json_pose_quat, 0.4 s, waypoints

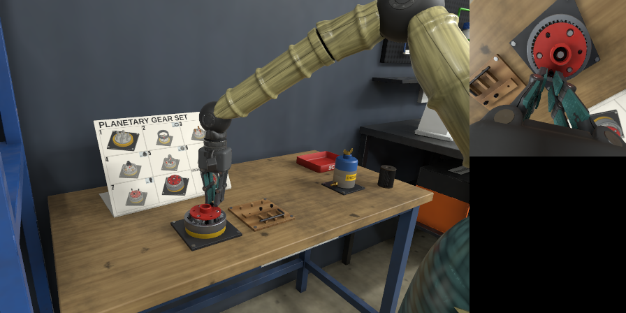R 769 -72 80, 0 0 -100, 83 56 0, 14. Base. Camera 66 376 473, 77 -56 -31, -58 -81 3
{"arm": {"position": [0.769, -0.072, 0.080], "rotation": [0.002, -0.470, -0.883, 0.001], "gripper": 0.014}, "base": [0.000, 0.000, 0.000]}

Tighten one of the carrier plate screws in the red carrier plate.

{"arm": {"position": [0.777, -0.064, 0.079], "rotation": [0.004, -0.229, -0.973, -0.001], "gripper": 0.000}}
